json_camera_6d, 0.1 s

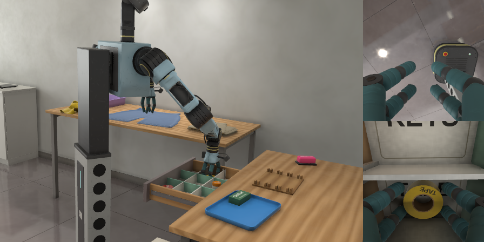R 144 278 1853, -5 98 22, -49 16 -86, 48, tips 19 -32 130, 19 32 130, -19 32 131, -19 -32 131. L -194 -62 2173, -4 98 21, 50 21 -84, 20, tips 19 18 131, 19 -18 131, -19 -18 131, -19 18 131. Base. Camera 1411, 5 -98 -22
{"right": {"position": [0.144, 0.278, 1.853], "rotation": [0.869, 0.150, -0.471, -0.492, 0.163, -0.855], "gripper": 0.048, "thumb": [0.019, -0.032, 0.130], "index": [0.019, 0.032, 0.130], "middle": [-0.019, 0.032, 0.131], "ring": [-0.019, -0.032, 0.131]}, "left": {"position": [-0.194, -0.062, 2.173], "rotation": [0.866, -0.069, 0.496, 0.499, 0.206, -0.842], "gripper": 0.020, "thumb": [0.019, 0.018, 0.131], "index": [0.019, -0.018, 0.131], "middle": [-0.019, -0.018, 0.131], "ring": [-0.019, 0.018, 0.131]}, "base": [0.000, 0.000, 0.000]}

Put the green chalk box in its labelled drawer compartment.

{"right": {"position": [0.145, 0.262, 1.849], "rotation": [0.869, 0.150, -0.471, -0.492, 0.163, -0.855], "gripper": 0.049, "thumb": [0.019, -0.033, 0.130], "index": [0.019, 0.032, 0.130], "middle": [-0.019, 0.033, 0.131], "ring": [-0.019, -0.033, 0.131]}, "left": {"position": [-0.193, -0.062, 2.173], "rotation": [0.866, -0.069, 0.496, 0.499, 0.207, -0.842], "gripper": 0.020, "thumb": [0.019, 0.018, 0.131], "index": [0.019, -0.018, 0.131], "middle": [-0.019, -0.018, 0.131], "ring": [-0.019, 0.018, 0.131]}, "base": [0.000, 0.000, 0.000]}
